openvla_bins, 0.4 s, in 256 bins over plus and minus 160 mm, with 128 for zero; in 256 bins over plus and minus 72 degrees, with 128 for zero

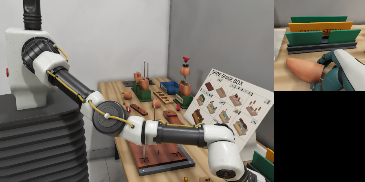R 324 302 683, 2 64 77, 97 16 -16, 36, tips 15 20 125, 24 70 126, 6 72 126, -10 40 66, -22 39 59. Base. Camera 536, -1 -94 -33

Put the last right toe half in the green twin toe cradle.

127 126 127 128 128 128 48 129 141 124 127 123 127 128 121 125 128 128 124 129 128 125 128 128 128
